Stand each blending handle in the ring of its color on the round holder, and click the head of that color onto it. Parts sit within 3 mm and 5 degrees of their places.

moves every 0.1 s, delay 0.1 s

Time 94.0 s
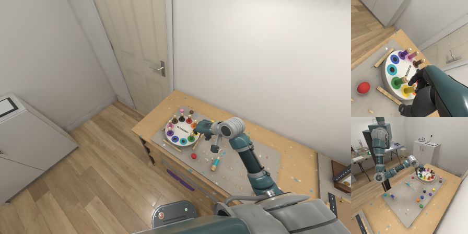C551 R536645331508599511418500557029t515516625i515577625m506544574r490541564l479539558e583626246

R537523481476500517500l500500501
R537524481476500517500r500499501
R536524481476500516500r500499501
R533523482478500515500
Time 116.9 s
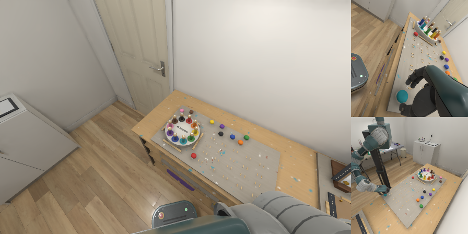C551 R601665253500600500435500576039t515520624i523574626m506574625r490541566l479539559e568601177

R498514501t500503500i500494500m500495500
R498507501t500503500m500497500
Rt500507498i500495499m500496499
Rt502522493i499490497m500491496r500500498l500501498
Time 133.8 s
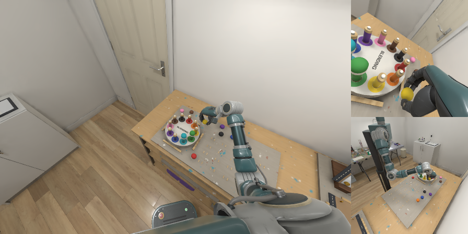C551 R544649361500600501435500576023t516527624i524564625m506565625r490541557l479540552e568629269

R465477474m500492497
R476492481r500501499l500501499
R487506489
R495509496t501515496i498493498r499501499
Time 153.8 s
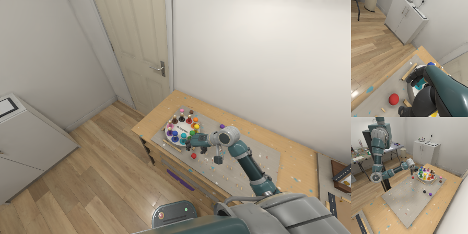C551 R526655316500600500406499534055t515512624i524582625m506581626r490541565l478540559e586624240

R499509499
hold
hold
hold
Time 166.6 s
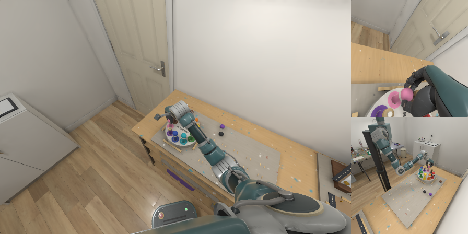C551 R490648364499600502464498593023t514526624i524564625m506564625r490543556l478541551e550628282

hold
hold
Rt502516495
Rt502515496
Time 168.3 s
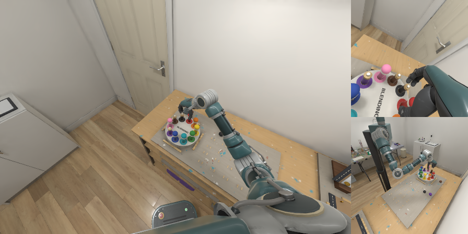C551 R518636364499600501437499578055t515512624i524581626m507582626r490541563l479539556e571620283

R570509501500485500500r500500502l500500502
R570509502499484500500e531481490
R570508502499484500500l500500502e524482495
R569510502500484499500r500499501
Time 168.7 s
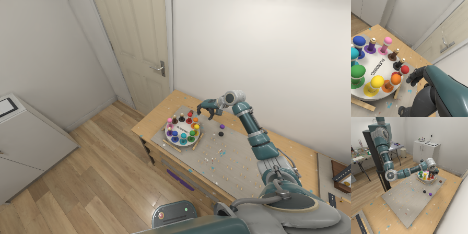C551 R547640366499600500421499562055t515511624i524581626m507582626r490541565l478539559e587613277

R569512501500484499500
R564518501500484499500
R550531501500485499500
R532540500500487499500
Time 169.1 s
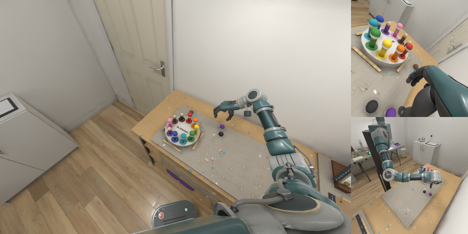C551 R576649367499600500409499541055t515511624i524581626m507582626r490540566l478539560e594605279

R514537499500491499500
R504526499500495499500
R500513498
R499503498
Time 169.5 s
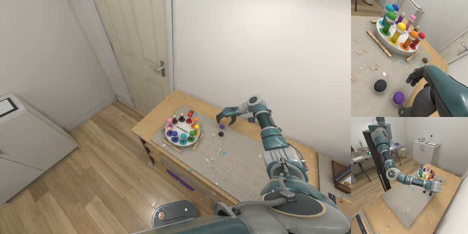C551 R581660367500600500405500533055t515511624i524581626m507582626r490540566l478539560e591606282

hold
hold
R499509499t500504500i500496500m500496500
R499518499t500510500i500491500m500490500
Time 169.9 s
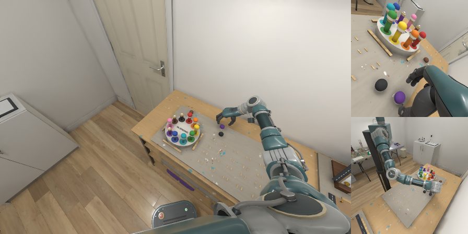C551 R581661367500600500406500533055t515512624i524581626m507582626r490540566l478539560e590606283

R499523499t500512500i500488500m500487500
R499521499t500511500i500487500m500487500
R499515498t500510500i500493500m500494500
R499507498t500503500i500495500m500496500
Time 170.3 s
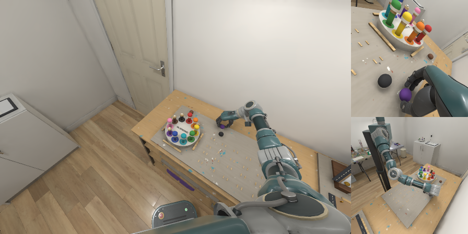C551 R581670367500600500406500533028t515524625i524567626m507567626r490540566l478539560e587607284

R500501499t501504499i500495499m500496499
Rt502515495i499489497m499489496r500500498l501501498
Rt503526491i498485495m499485494r500500497
R500498498t502523493i498487496m499488495l501501497
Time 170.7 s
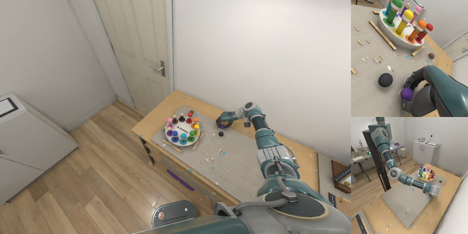C551 R581671367500600500406500533023t515526624i524564626m506565625r490540565l479539559e587608285

R500488498m500488495r500500497
R499474498500499500500t502520494m500489496r500500497l500500498
R494456498500498500500t502518495i498490497m500490496r500500497l500500498
R486446496500497500500t501515496i498492498m500492497r500500497l500500498
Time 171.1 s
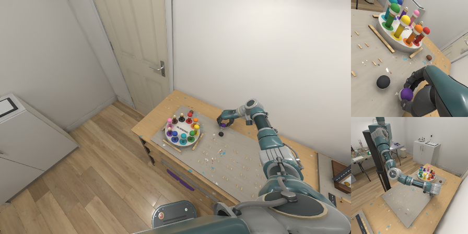C551 R580664367500600500405500532023t515526624i525563625m506564625r490540561l479540556e588607284

R474443493500497500500t501513497i498493498m500493498l500501498
R461448491500497500500t501512497m500494498r500501497l500501498
R448460489500497500500t501511498i499494498l500501498
R439473488500497500500t501510498m499494498l500501498
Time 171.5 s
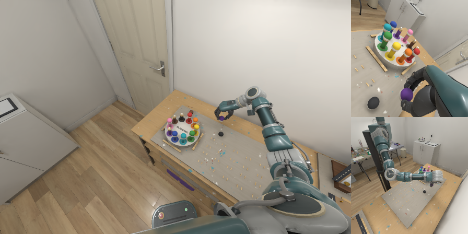C551 R568642365501600501404500528024t515526624i524564626m507565626r490541558l479541553e593605281

R433485486500497501500t501509498i499495499m499495498r499501499l500501498
R432491486500497501500
R432495486500497501500r499501499
R432495486500497500500t501509498r500502499
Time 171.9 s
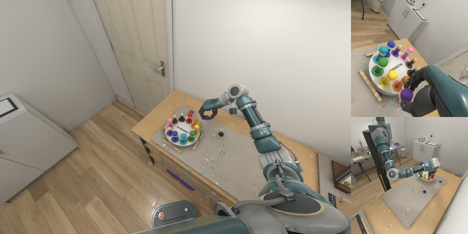C551 R542637360500600500403500524024t515525624i524564626m506564626r490542557l478542551e588609282

R431496486500497500500
R431496486
R432496486500498501500
R434497486500497501500
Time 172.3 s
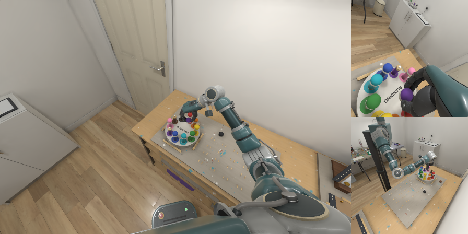C551 R514636354501600500402501520024t515525624i524564626m506564625r490543556l478542551e578614286

R441505488500497500500
R452515490501498500500
R471522493
R488522496500499501500
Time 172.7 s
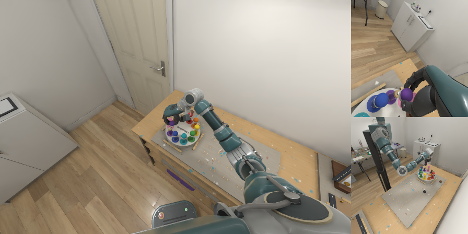C551 R492639350500600500401500517024t515525624i524564626m506564625r490543556l478542551e565618290

R498514498
hold
R499500499
hold
hold
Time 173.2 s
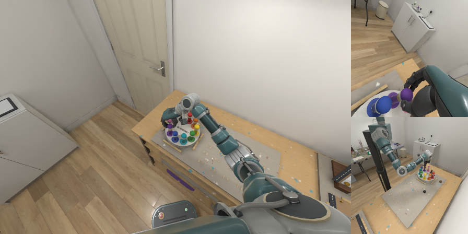C551 R490644350500600500401500516024t515525624i524564626m506564625r490543556l478542551e563620289

hold
R499501500
R499502500t500509498m501496499
R498504500
R498506499
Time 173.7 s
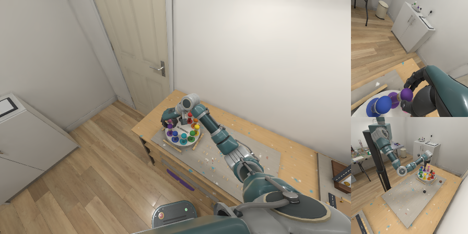C551 R490645350500600500401500516024t515525624i524564626m506564626r490543556l478542551e563620289

R499508499
R500509498t500508498
R500510498i499496499m499496499r500499501l500499501
R499511498
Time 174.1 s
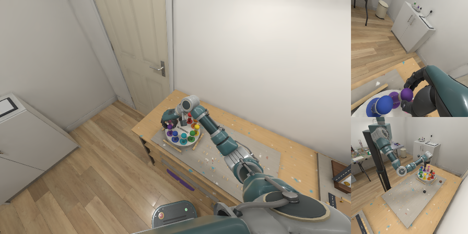C551 R490648350500600500401499516024t514525624i524564626m507564626r490543556l478542551e563620288

R499510499499500499500t501512497i499494498m500495498
R500507499t502516497i499493498m500494498
R500500499t502520495i499492497m500492497r500501499
R500494498t502524494i498490497m499491497l501501499
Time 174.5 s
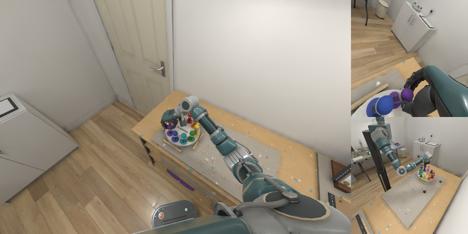C551 R490649351500600500401500516024t514525624i524563625m507564625r490542557l478541552e562620289

R500493498t502522494
Rt502519495i498490497
Rt502516496i499491497m500492497
Rt501513497i499492498m500493498
